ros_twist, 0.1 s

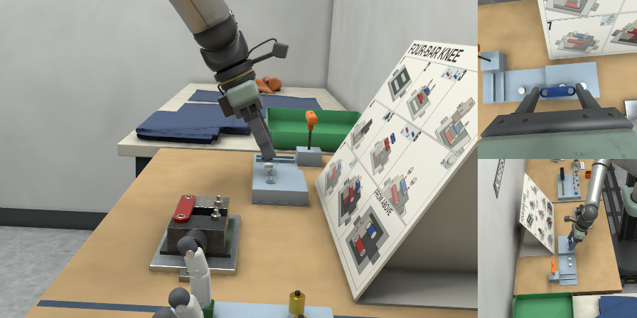R 457 -494 75, 1 -44 -90, -100 -1 -1, 73. Camera -444 -470 282, 97 3 -25, 4 -100 4

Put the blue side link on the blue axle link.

twist: {linear: {x: -0.235, y: 0.063, z: 0.015}, angular: {x: 0.00, y: 0.00, z: 0.00}}
gripper: {position: 0.069}
